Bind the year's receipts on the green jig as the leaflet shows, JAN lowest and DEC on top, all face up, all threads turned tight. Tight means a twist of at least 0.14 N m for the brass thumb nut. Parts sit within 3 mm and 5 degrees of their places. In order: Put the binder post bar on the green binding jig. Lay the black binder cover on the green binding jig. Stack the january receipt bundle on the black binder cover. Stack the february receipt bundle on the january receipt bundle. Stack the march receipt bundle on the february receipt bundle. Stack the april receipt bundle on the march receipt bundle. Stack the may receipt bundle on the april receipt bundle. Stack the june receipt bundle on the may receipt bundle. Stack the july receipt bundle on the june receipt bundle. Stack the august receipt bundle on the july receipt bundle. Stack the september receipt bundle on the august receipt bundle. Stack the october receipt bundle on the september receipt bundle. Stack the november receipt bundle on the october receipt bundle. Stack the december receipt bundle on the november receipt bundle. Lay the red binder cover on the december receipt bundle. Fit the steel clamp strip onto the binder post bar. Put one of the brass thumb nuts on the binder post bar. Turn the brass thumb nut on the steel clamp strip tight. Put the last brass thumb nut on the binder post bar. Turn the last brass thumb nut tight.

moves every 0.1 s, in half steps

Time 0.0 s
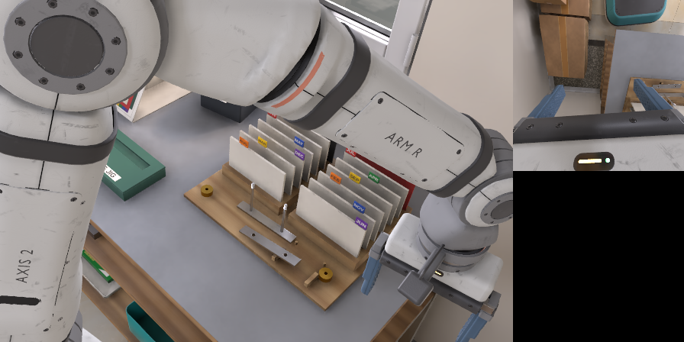C544 R555640330499600500417499556110e476536315

R500500500500500500494
R498500510
R493500526502502498500
R488502552506502496500
R481504577508504494500
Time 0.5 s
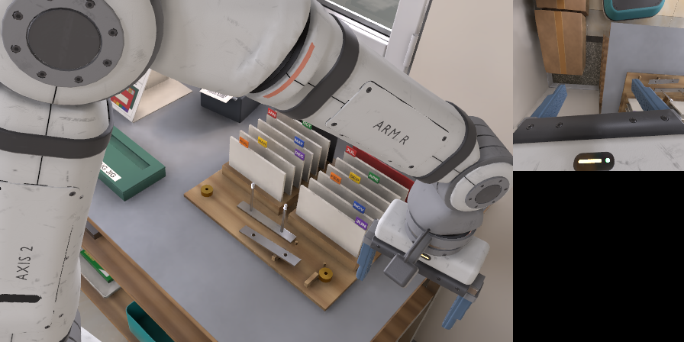C544 R554641338501600502418500557104e475535316

R477504595510506492500
R476504605512506492500
R476504609512504492500
R476506609512504492500
R474506609512506492500
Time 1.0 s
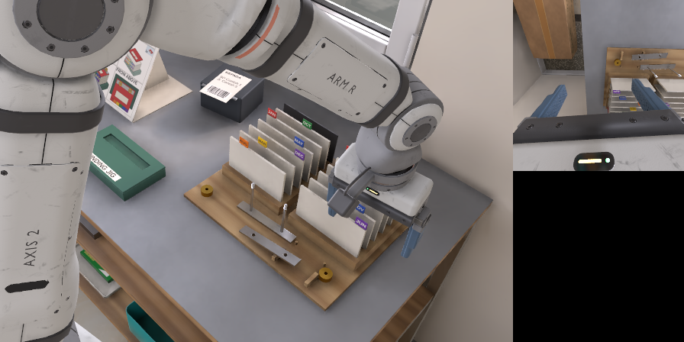C544 R547642366510599511421501561104e472535321

R474504609512506492500
R476504609512504492500
R476504609512504492500
R476504609512506492500
R476504609512506492500
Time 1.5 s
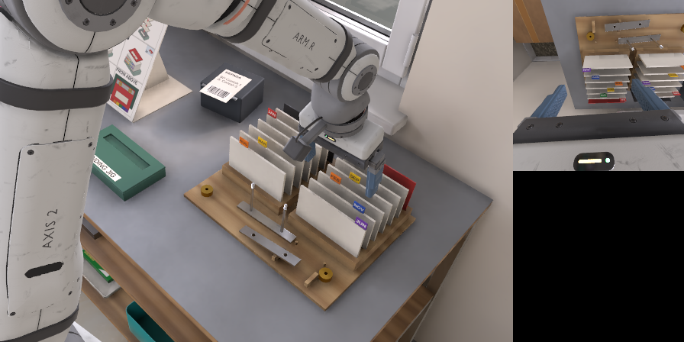C544 R541643395518596519424501565104e472536330

R476504609514504491500
R474504609514504491500
R478502601512504492500
R481504589510504494500
R484502567508504496500
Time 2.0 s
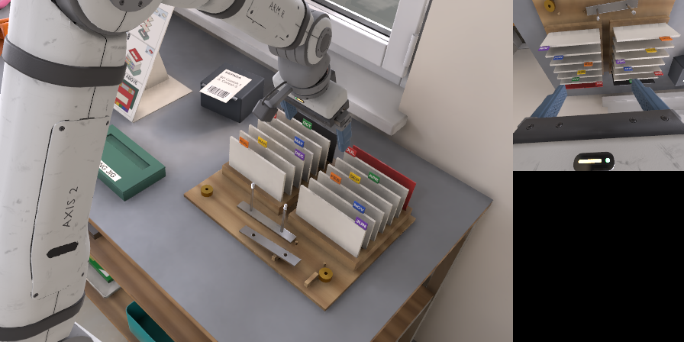C544 R535644421526593527427500569104e472540341

R490500544
R493500522502500498500
R498500508502500498500
hold
hold
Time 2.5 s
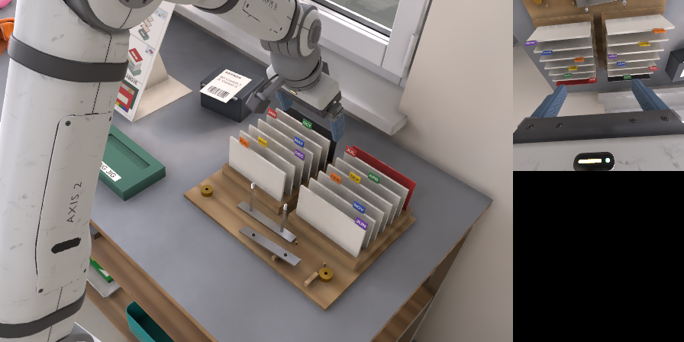C544 R534644425528592529428500569104e472541344

hold
R500492498
R496490496498500502500
R486508493492498506500
R478538491488498510500
R467570485483498517500
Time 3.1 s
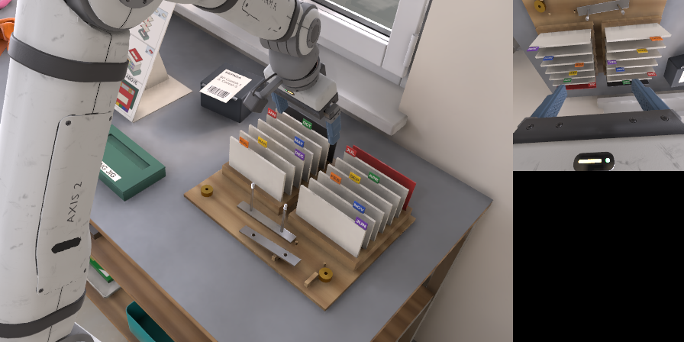C544 R531647424524594524427501569104e473541345

R459590481477496521500
R457598480475494523500
R459598479477496521500
R465588481479496519500
R469572485483498517500
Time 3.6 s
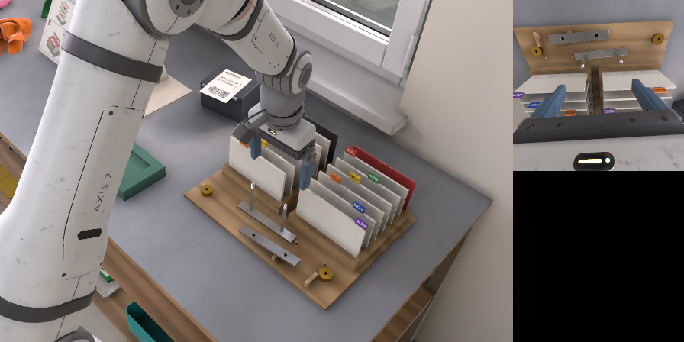C544 R521671419505600505424501566104e480550359

R480550491488498510500
R490532494494498504500
R496516496
hold
hold
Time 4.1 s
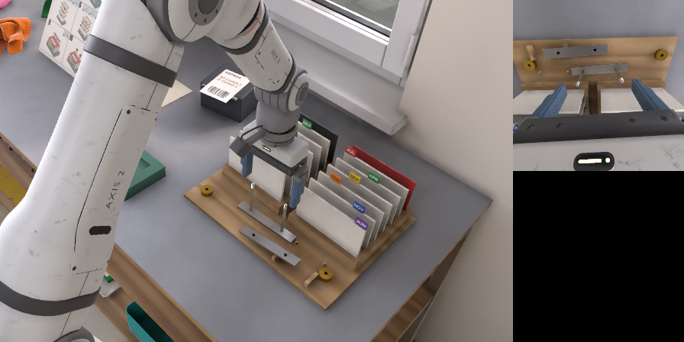C544 R518680418500600499424501565104e482554363

hold
hold
R500514502
R500530504
R500546502
R500550500
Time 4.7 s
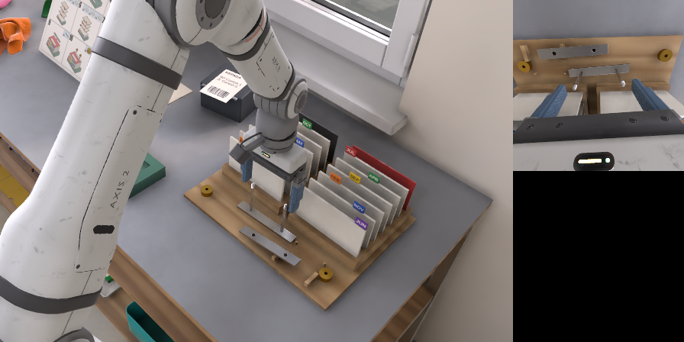C544 R518685418500600499424501565104e484557366

R500544500
R500530500
R498516500
hold
hold
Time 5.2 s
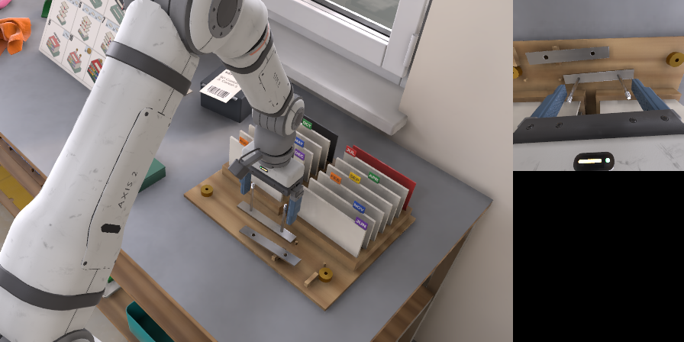C544 R518692418500600499424501565104e486561370

R500498500502500502495
hold
R502498498500500500500
R500500500500500498495
R500500500500500500500
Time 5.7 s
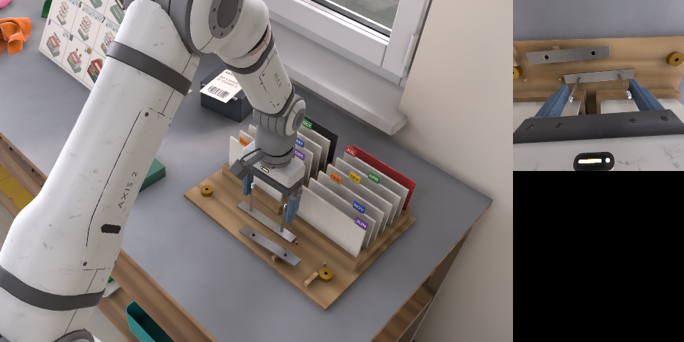C544 R518692418500600500424500565095e486561369

R500500500500500500495
hold
R498500500500500500495
hold
R500498500500500500495
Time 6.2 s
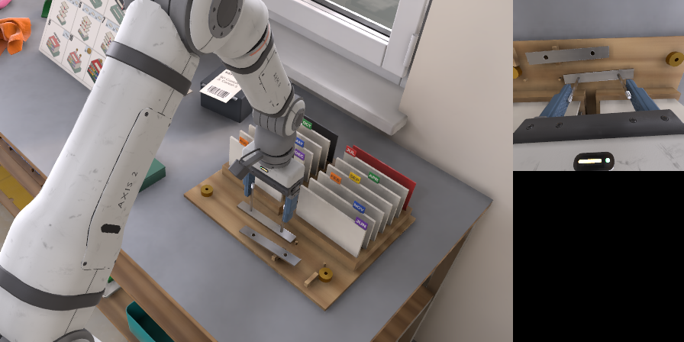C544 R518692418500600500424500565086e486561369

hold
hold
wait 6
R500482500
R496468500
R482468509
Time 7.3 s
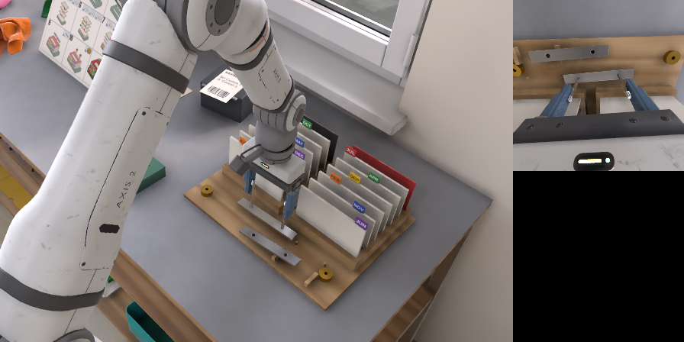C544 R518689418500600500424500565086e485559368

R465478519
R441488534498502502500
R420494545
R406496552498502502500
R404494554
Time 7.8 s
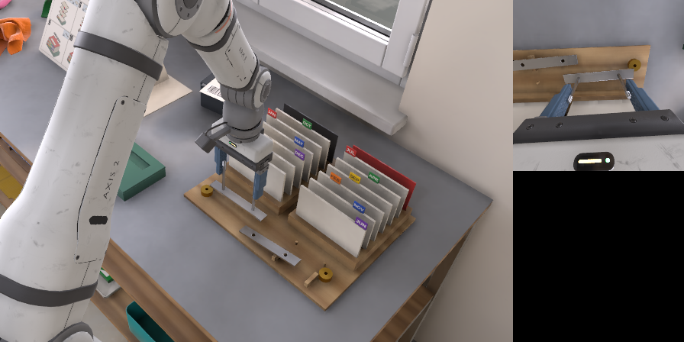C544 R501686428499600498425500566086e475558372

R404490554500502502500
R404488554
R404488554500502500500
R404490554500504500500
R404490554
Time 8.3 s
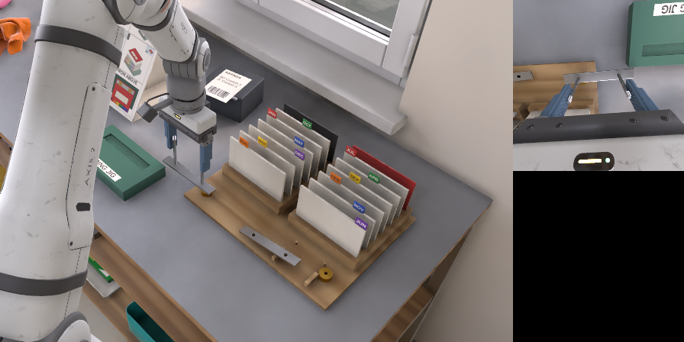C544 R475683442499600498426501567086e462560378

R404490554500502500500
R404488554502502500500
R406488552502502500500
R416488547502502500500
R428490543502502500500
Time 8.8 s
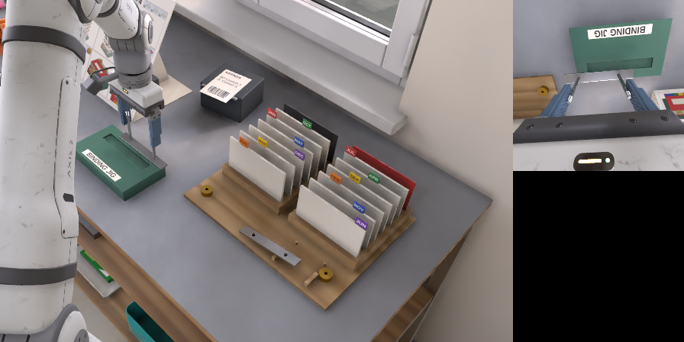C544 R450681456500600498428501569086e449565384

R447498530502502500500
R467506519
R484512509
R496514502
R500510500
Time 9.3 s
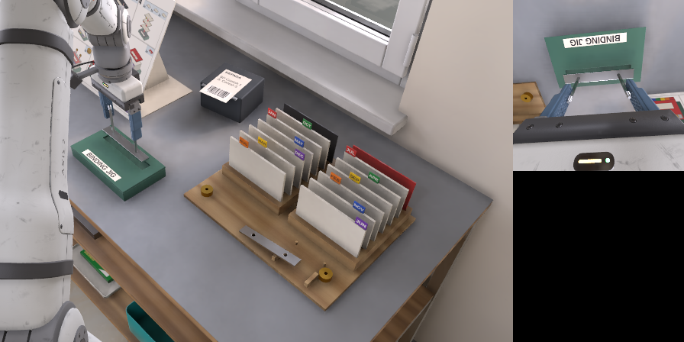C544 R442683461500600499428500569086e444568387

hold
hold
hold
R502498500498500502500
R504498502492500506500
R506498504486500513500
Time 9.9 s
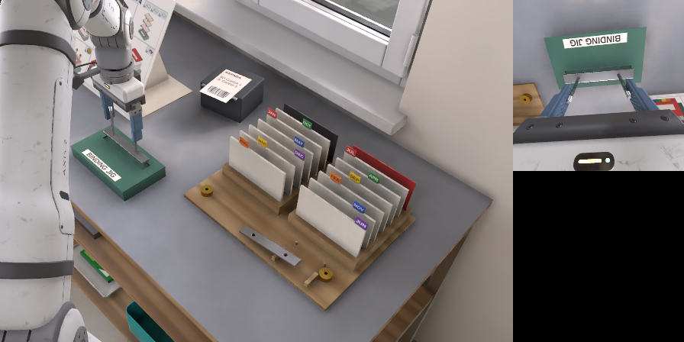C544 R442683461498600497428500570086e445569388

R506500504483500519500
R504500506483500519500
R506500506483500515500
R504498504486500511500
R502498502492500508500
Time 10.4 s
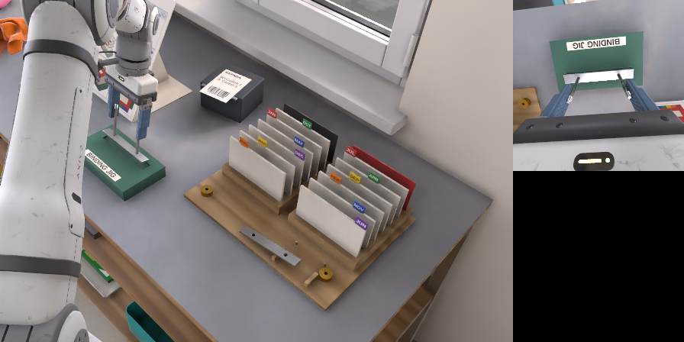C544 R444683463484597482428501569086e450578394

hold
hold
hold
hold
R500498498502500498500
R498498496506500494500
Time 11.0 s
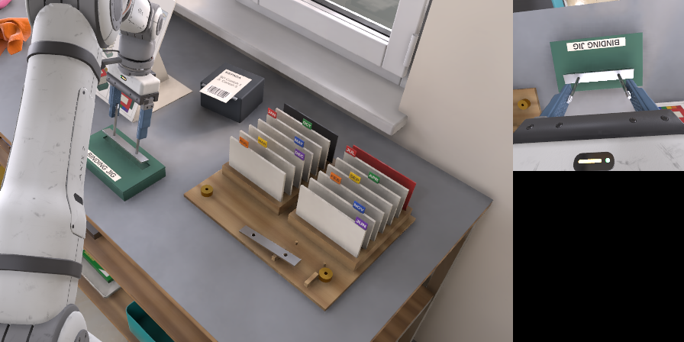C544 R444683462482597481428500569086e451578394

R496498494512500490500
R494500494513500485500
R494500494513500485500
R496500494514500487500
R498498494510498492500
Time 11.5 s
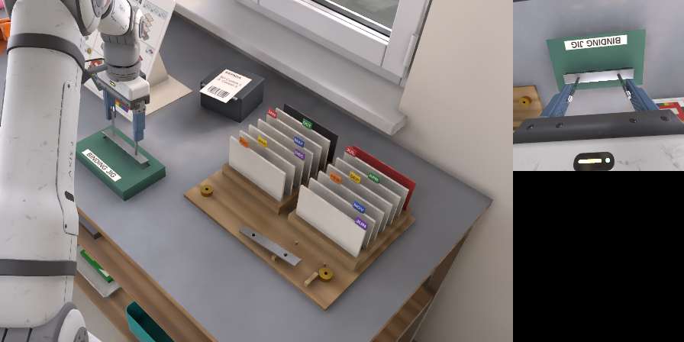C544 R442684461494600493428501569086e446571389

R498498496506498494500
hold
hold
hold
R502498502498500504500
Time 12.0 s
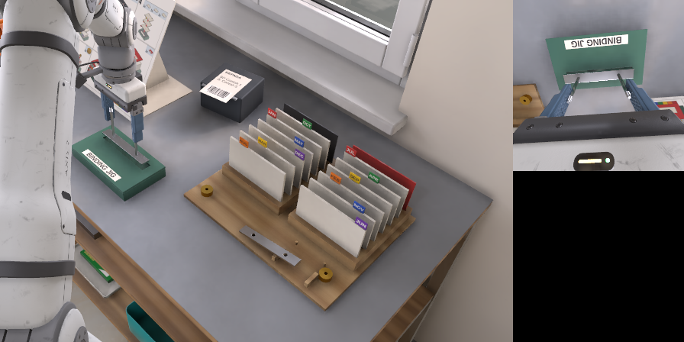C544 R442684461497600495428501569086e446570388

R502498504494500506500
R504500504488502512500
R506500506483502517500
R508500506483500517500
R506500506485500515500
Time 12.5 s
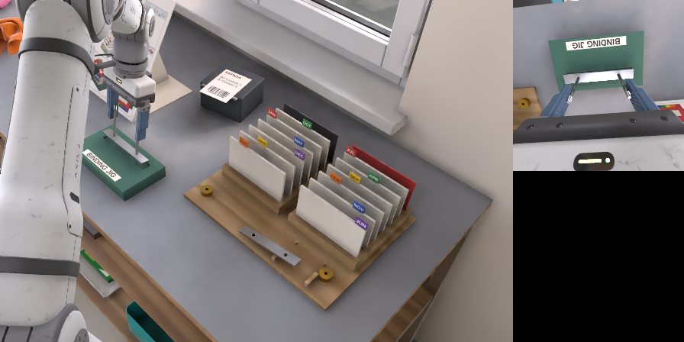C544 R443684462485598484428500569086e449576393

R502500504490500510500
R502500502494500506500
R500498500496500504500
hold
hold
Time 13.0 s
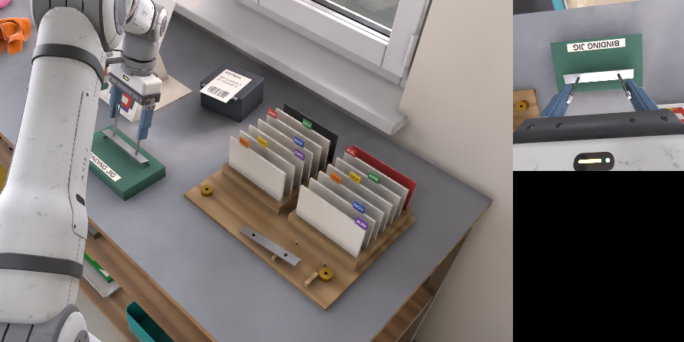C544 R444684463479595478428500569086e452580395

hold
R500508500500500498500
R500518500
R500522500
R500518500
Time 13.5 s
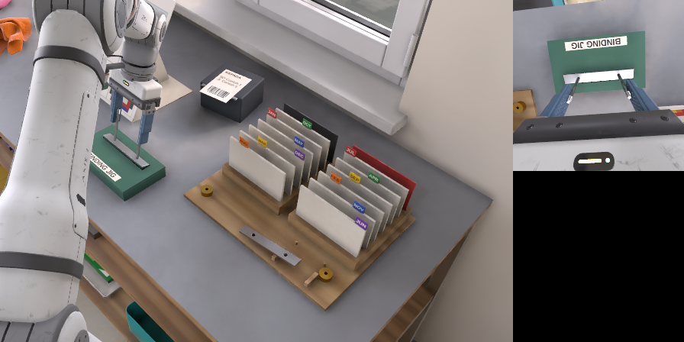C544 R444687463480596478428501569086e451582396

R500510500
hold
hold
R500504498500500500514
hold
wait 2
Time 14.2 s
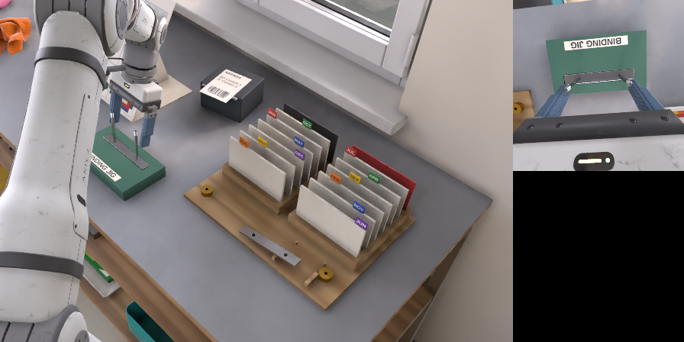C544 R444688463480596478428500569099e451583397

hold
hold
hold
hold
hold
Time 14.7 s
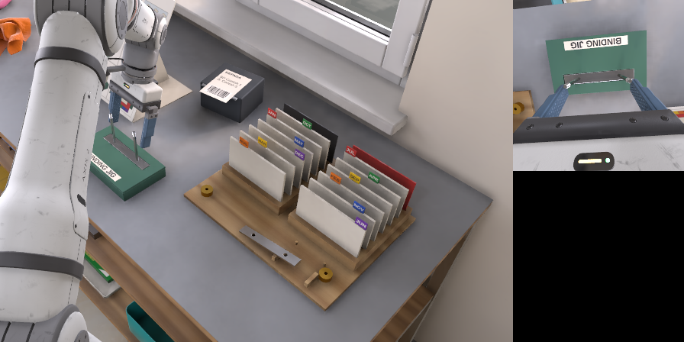C544 R444688463480596479428500569100e451583397

hold
R500478500
R500456500
R502446500
R504450500500498500500
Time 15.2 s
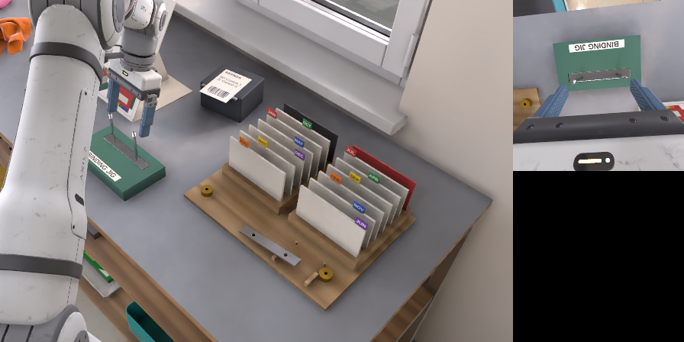C544 R444680463480596479428500569100e451579394

R518462501502492500500
R534472503506484500460
R554480504510474500460
R566484504512468500460
R574486505514464499460
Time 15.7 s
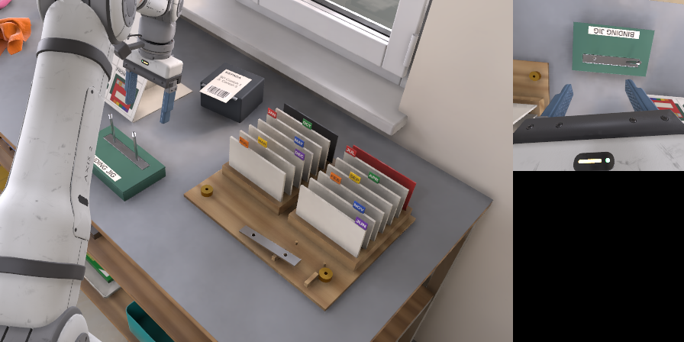C544 R457673464484597483415495552079e456575392

R578486505514464499460
R582486505514464499460
R582486507514464499460
R584486507516464499460
R584488507514466499500
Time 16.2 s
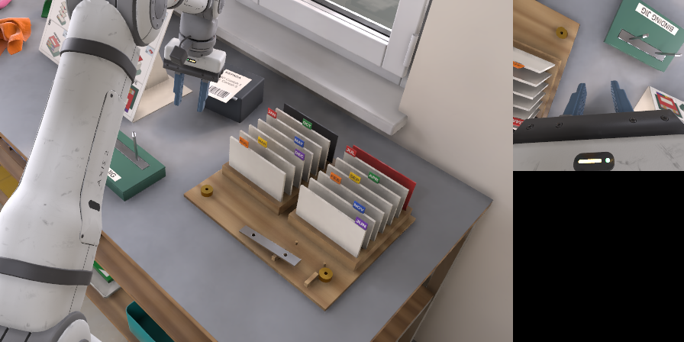C544 R479670465488599492403490520034e465573389

R582490507514466501500
R580492507514464501500
R580492507514464499500
R580494505514464499500
R580498507514464501500
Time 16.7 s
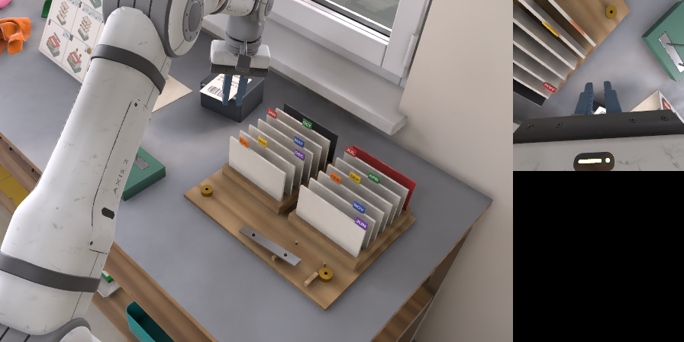C544 R500668467488599500402488486017e475574387

R580498507514464501500
R582500507514464499500
R582500505514464499500
R580502505514464499500
R580502505514464499500
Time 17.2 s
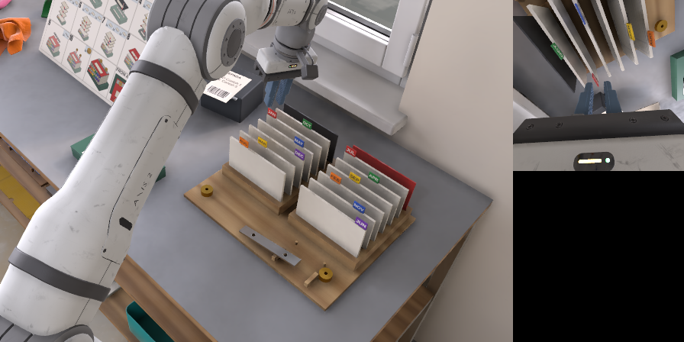C544 R522668469485599509412491453017e487580386

R576502503514464499500
R574502503516466499500
R564504502514470499500
R552506502512474500500
R536510501508482500500
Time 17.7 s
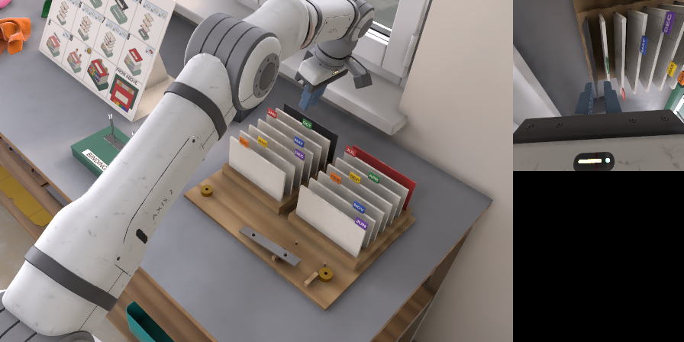C544 R539669470482597516429498430017e498590385

R522510501506490500500
R510506500
R504500500502498498500
R500500500
R498500500500500500500
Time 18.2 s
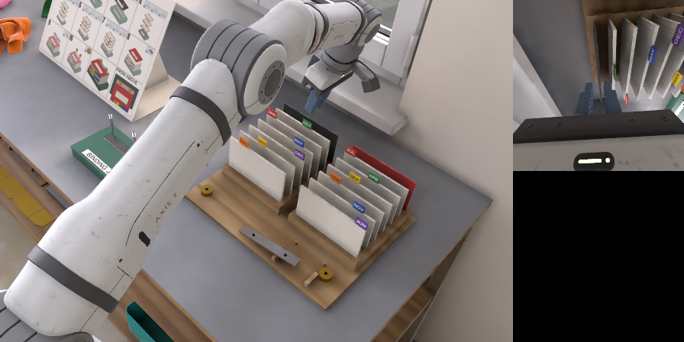C544 R541671470482597518431500428017e500592385

R498502500
R500512500
R500526500
R498542500
R498548500500500502500
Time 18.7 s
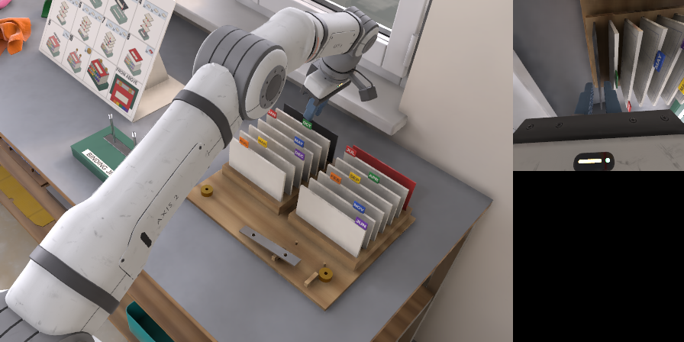C544 R541677470481597517431500428017e500594386

R498540500
R500526500
R500514498
hold
hold
R500498500500500500483
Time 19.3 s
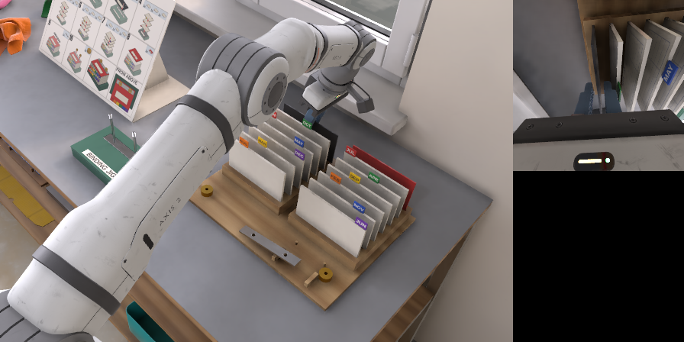C544 R541683470480596518431499428017e501597387

hold
hold
hold
hold
hold
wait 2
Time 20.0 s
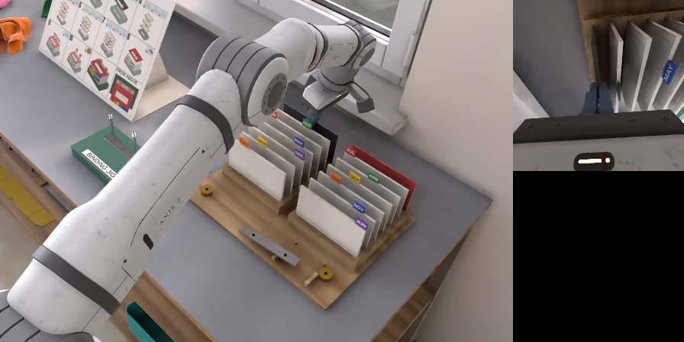C544 R541683470480597517431499428002e501598387

R500478500
R500456500
R500446500
R496450502500500498500
R484450509502502490500
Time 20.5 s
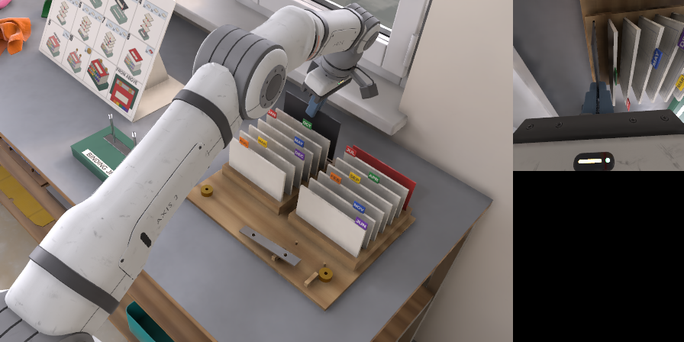C544 R541673470481597517431499428002e500593386

R467452515505504480500
R451452524509504472500
R443452528511504468500
R437454528511504466500
R431458525513504466500
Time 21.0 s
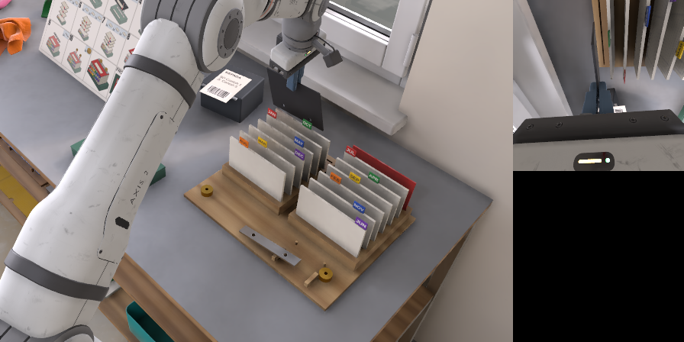C544 R528661476506597525431522431002e484574383

R425464519515504465500
R418468513515504467500
R410476507515502467500
R404486502517500469500
R402496494517498471500
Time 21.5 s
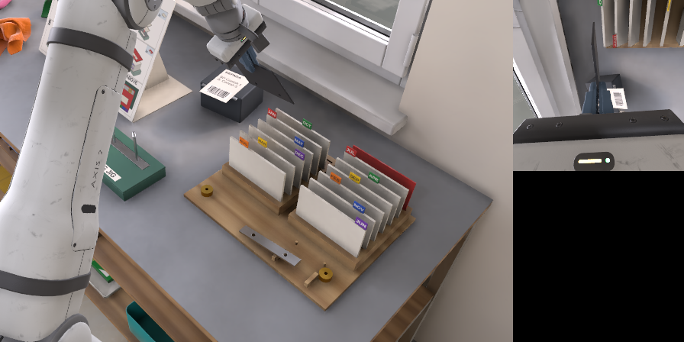C544 R506654479536585538441552438002e465560377

R399502488517498475500
R401506484517496475500
R401510482517494477500
R403514478519492477500
R405518474521492477500
